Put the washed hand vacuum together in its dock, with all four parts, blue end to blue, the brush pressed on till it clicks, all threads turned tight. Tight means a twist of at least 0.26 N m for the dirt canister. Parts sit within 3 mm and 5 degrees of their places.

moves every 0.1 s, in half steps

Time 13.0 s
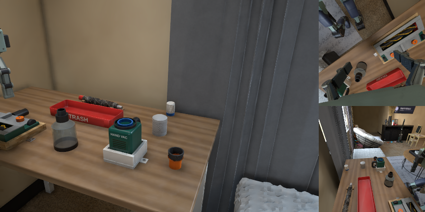C523 R388562417500600500423500564138e380455337

hold
B505499500
B516495500
B532491500
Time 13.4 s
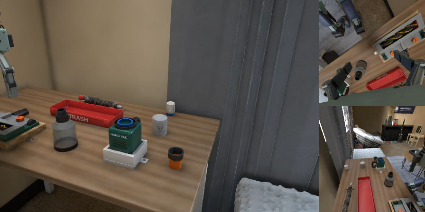C523 R391562419500600500423500564138e382455339

B544487500
B552485499
B551485499
B545487500
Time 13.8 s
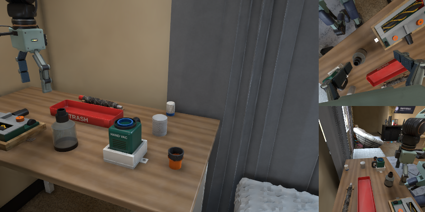C523 R410562432500600500423500564138e400455351

B535490500
B520495500
hold
hold
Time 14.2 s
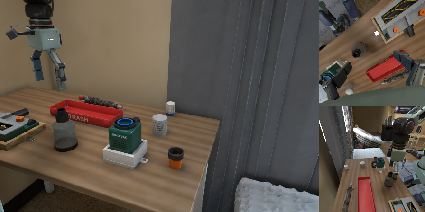C523 R417562437500600499423500564138e409455358

hold
hold
hold
R523504511502498499460
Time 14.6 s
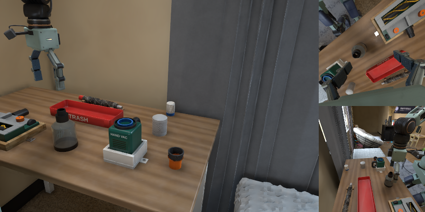C523 R417562437500600500423500564138e409455357

R547508523503498498460
R571512535505498496460
R586514543506496495460
R596514546508496494460
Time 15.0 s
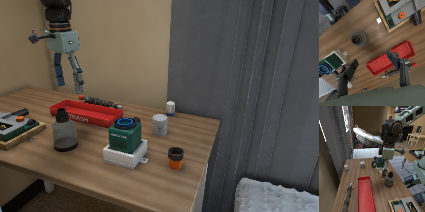C523 R433564445503600504422500562095e413457363

R596514546508496494464
R596514546510494493500
R594516547510494493500
R596514546508496494500
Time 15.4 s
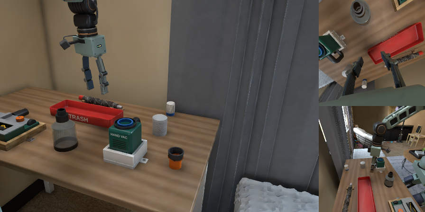C523 R454568455507599510419500559066e421462372

R597514548508496494500
R594516547510496493500
R593514545510496493500
R593514545508496494500
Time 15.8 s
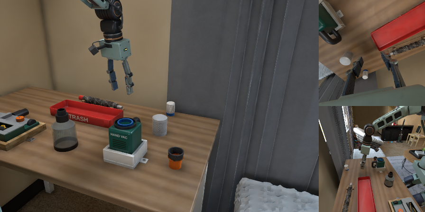C523 R475571465510598515417500556066e430469380

R594514547508496494500
R594516547510496493500
R596514546510496493500
R594514547510494493500
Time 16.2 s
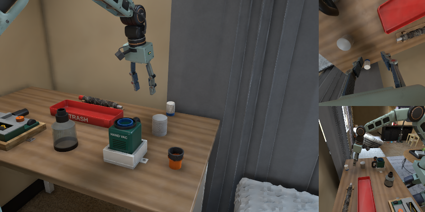C523 R496574475513597521415500553066e441479388

R596516549511494494500
R593518548511496494500
R588520545508496494500
R565530534508496494500
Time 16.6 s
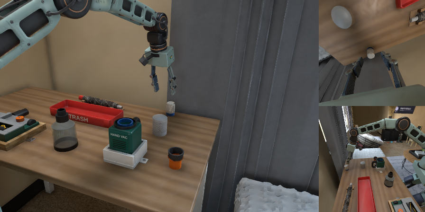C523 R514578483515595526414500550066e453495395

R537536520
R516522508505500496500
R504508505
hold
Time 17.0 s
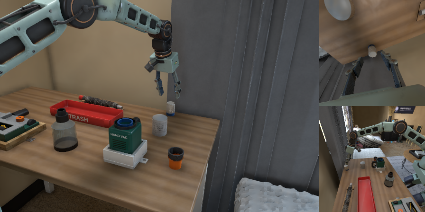C523 R519583486517594530413500550066e456500396

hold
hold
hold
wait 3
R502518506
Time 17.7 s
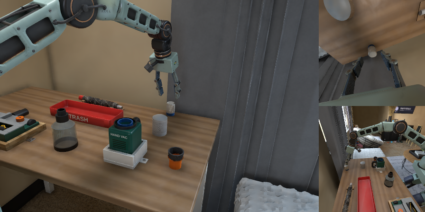C523 R519583486517594530413500550066e456500396

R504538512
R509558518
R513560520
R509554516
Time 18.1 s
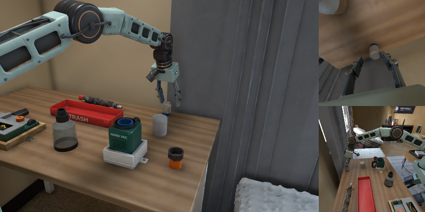C523 R520593490517594530413500549067e458509400

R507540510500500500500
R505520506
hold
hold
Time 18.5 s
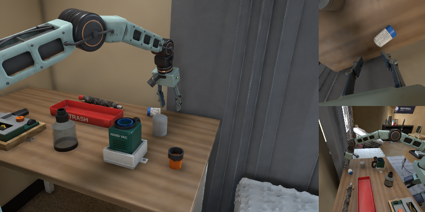C523 R521598491517594530413500549066e459514402

hold
hold
R492476496493482498500
R483454490487460492500
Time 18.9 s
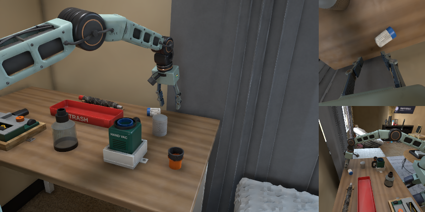C523 R521597491516595529411502545066e459513401

R478460491480442487500
R475484493474432485500
R473500497471426484500
R469498498471426484500
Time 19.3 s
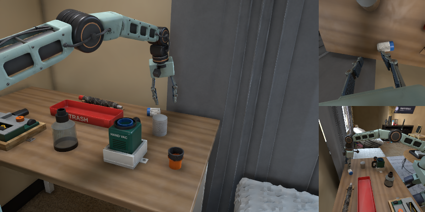C523 R515591489515597517402517489066e457515404

R469500495471426484500
R468502497472426486500
R469504495474428485500
R469502498474426485500
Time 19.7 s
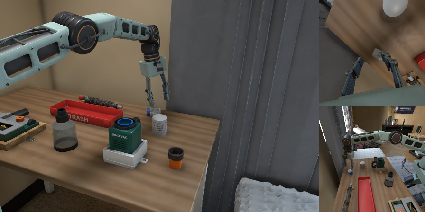C523 R508592489520598506426519435066e452516408

R468500497473426483500
R468502497471426484500
R470500497474428485500
R472500499475432486500
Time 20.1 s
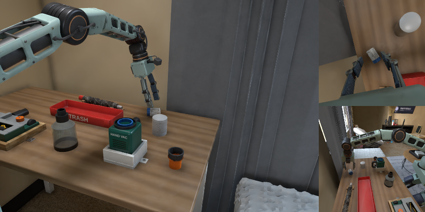C523 R501592488530595500474508404066e446511409

R478500497480448490500
R484500499487466492500
R494500499492482496500
R497500500
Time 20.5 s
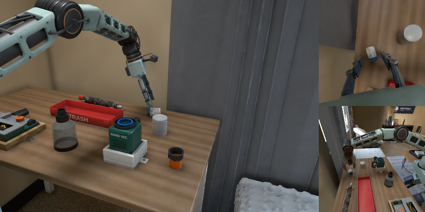C523 R499592488534594498496500400066e443507409

hold
hold
R513528500503500500500
R523554501501498502500
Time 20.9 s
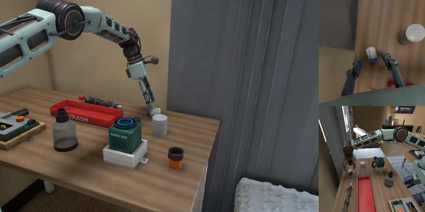C523 R500596488534594499497500400066e444508409

R527564500500498500500
R524552502
R514528499
R504510499
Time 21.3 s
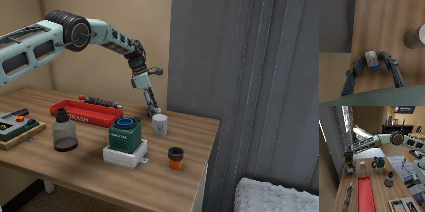C523 R504605488534594499497500400066e446516411

hold
hold
R500500500500498500468
hold
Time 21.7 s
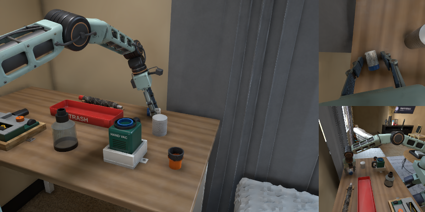C523 R504605488534594500498500400064e446515411

hold
hold
hold
hold
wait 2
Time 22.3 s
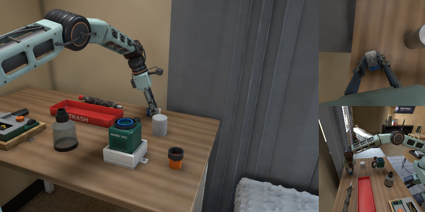C523 R504605488534594500498500400036e446515410

R500496500500502500500
R500472500500504500500
R500446497500508500500
R509422486500520500500
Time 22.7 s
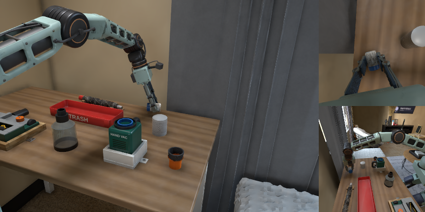C523 R504597487534594498493501400036e446513410

R517416470498530501500
R531428447498536501500
R541450428500538500500
R547476416500538500500
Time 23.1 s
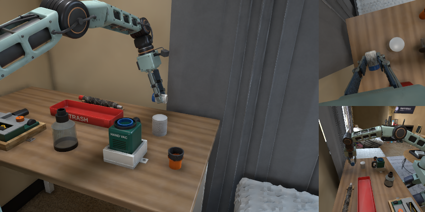C523 R512583475532594489467501406036e447507406

R549490412500536500500
R551498410498538501500
R549500412498538501500
R549504412498536501500
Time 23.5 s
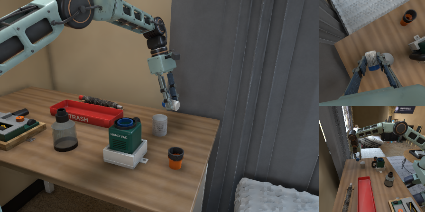C523 R522582455528594480441500419036e453501399

R551510410500536500500
R545526420500536500500
R541546428497538500500
R528572447498538501500
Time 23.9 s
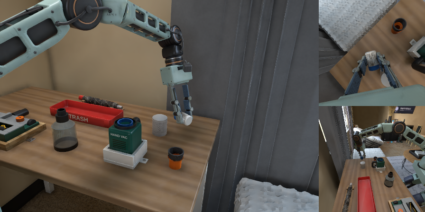C523 R532590438521594473421500439036e459501394

R516586468500534500500
R508576484499526498500
R502556496499514498500
R500528500500506500500
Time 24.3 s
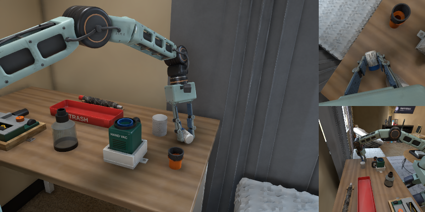C523 R533604435517594470412500452036e463511396

R500508500
hold
hold
R500502500500500500522
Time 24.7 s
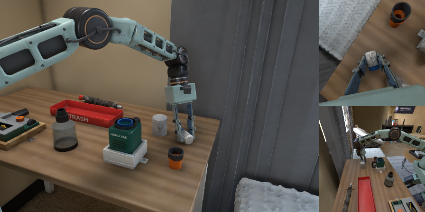C523 R533605435516594470412500453036e464512396

hold
R500500500
R500498500
hold
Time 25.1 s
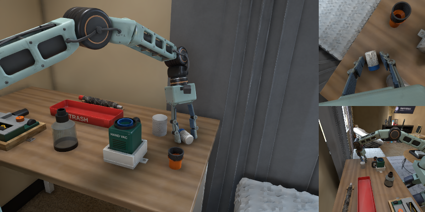C523 R533605435516594470412500453058e464512396

hold
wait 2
R502498499505500504500
R502496499517500510500
R502496496532500516500
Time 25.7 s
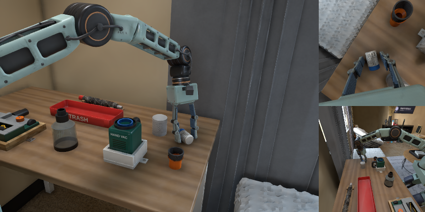C523 R533605435513596475412500453058e465510394

R502496493541500522500
R504498492547500527500
R505500494554500530500
R507498492558500532500
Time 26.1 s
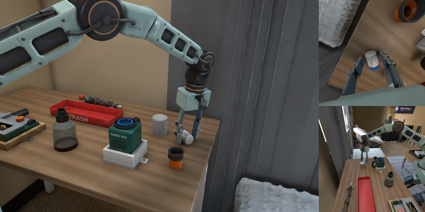C523 R534605433495599509412500453058e475503375

R504498492558500532500
R504500492557500530500
R505500494553500528500
R505502494545500524500
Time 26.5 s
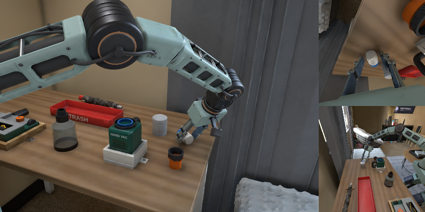C523 R535604432472581551412500452058e487511353

R503504498536500518500
R500504497525500514500
hold
R500502500
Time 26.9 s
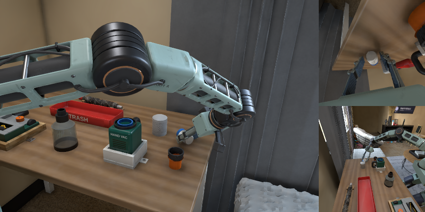C523 R535605431466570562412500452058e491520345

hold
hold
hold
R500500500500500500475
hold
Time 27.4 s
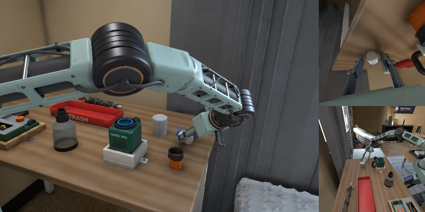C523 R535605431466571562412500452057e491520345

hold
hold
hold
hold
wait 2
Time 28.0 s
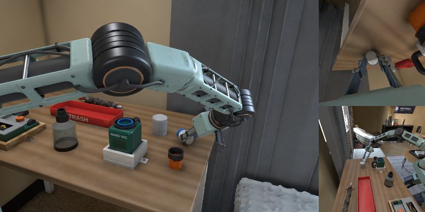C523 R535605431466571562412500452036e491520345

R500496500
R499474498496500498500
R499446498491500494500
R489420496474498485500
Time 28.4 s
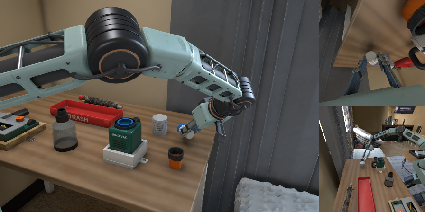C523 R535597431469575558412500452036e489515346

R477412492459496478500
R462412486451494474500
R447420479450494472500
R432430475450494472500
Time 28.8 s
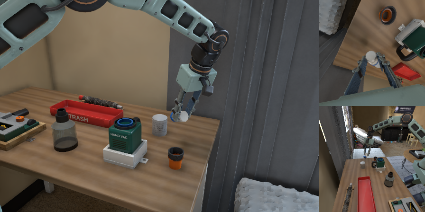C523 R528581428482593532414501450036e473489356

R423440473450496472500
R419448471450496472500
R416450467450494472500
R416454467451494471500
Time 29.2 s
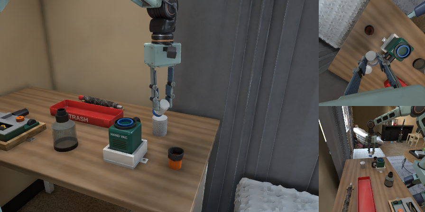C523 R508567421506599492416501446036e451471364

R416454467451496471500e422466525
R415452469451496471500
R415458469451496471500
R413476470452496468500
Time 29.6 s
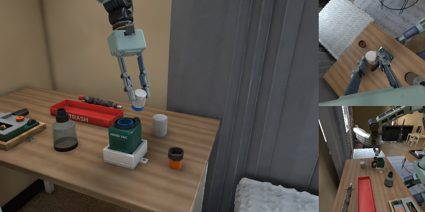C523 R490558414528587460418501443036e435465369

R420498469455498469500
R449524481466498478500
R478540491479498488500
R496528498490500497500
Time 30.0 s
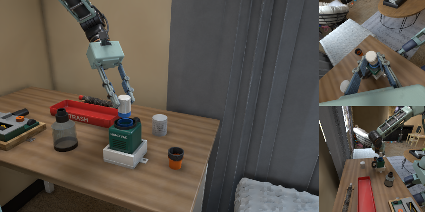C523 R481563411541571443419500442036e430467378

R499512498
hold
R500500500
hold
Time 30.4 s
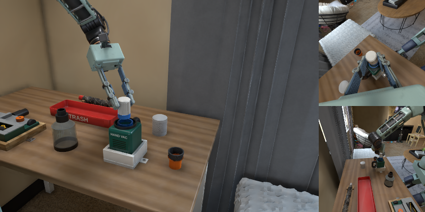C523 R481563411541571443419500442036e430468379

R501510502
R504522502
R503526500
R500522500
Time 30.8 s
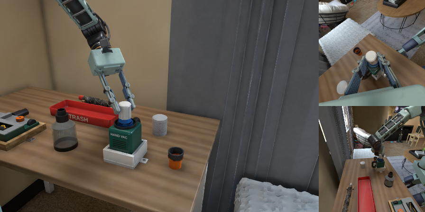C523 R481567411541571443419500442036e431469381

R500518500
R500518500
R500514500
R499508498
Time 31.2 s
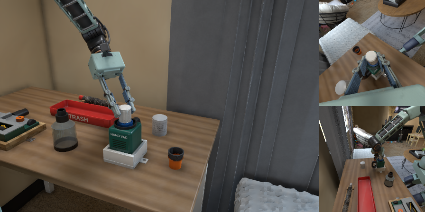C523 R481570411541571443419500442036e432471382

hold
hold
R499506498
R499508498
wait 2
R500500500500500500500
hold
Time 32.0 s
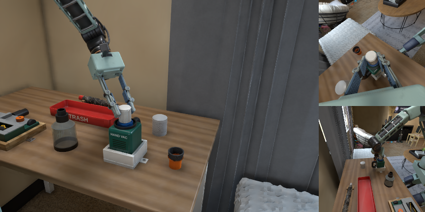C523 R481570411541571443419500442036e432471382

hold
hold
R500500500500500500517
hold
hold
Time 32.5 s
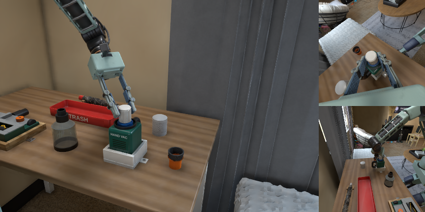C523 R481570411541571443419500442048e432471382

hold
hold
hold
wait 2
R500492500501500502532
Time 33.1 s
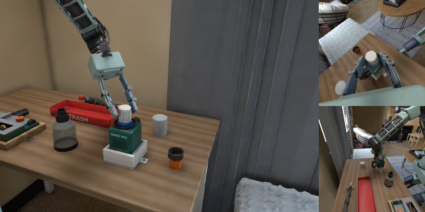C523 R481570411541571443419500442054e432471382

R500468500504502505500
R505446506510504507500
R518432524520504513500
R533444545527506520500
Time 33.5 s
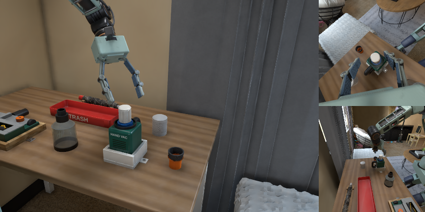C523 R484558415534580450417500444086e431467376

R549486563530508520500
R556528573531508519500
R556552576531506519500
R555558574533506518500
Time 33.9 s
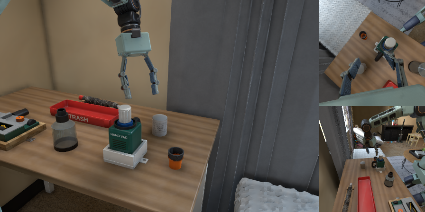C523 R495564430518593469414500449086e441472378

R553560572533506518500
R552560571533506518500
R552564571535506517500
R545564561532506516500
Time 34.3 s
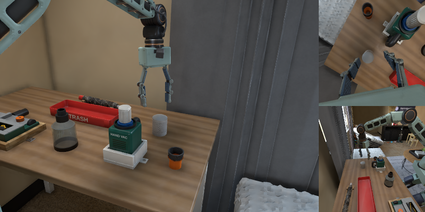C523 R506575444506599489412500452086e454483381

R530558540523504511500
R514546522514502505500
R503526510507502502500
hold
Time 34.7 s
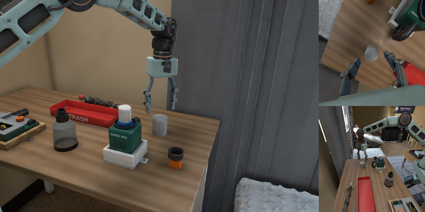C523 R510584450499600500411499455086e461490382

R500502500502500499500
hold
hold
hold
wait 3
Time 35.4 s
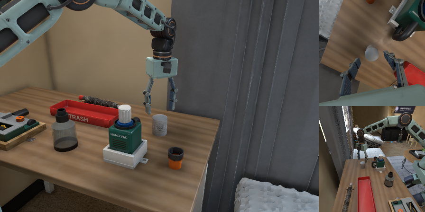C523 R510584450500600500411500455086e461489381

R502524499500506500500
R502546496500512500500
R502554496500512500500
R500542497500510500500
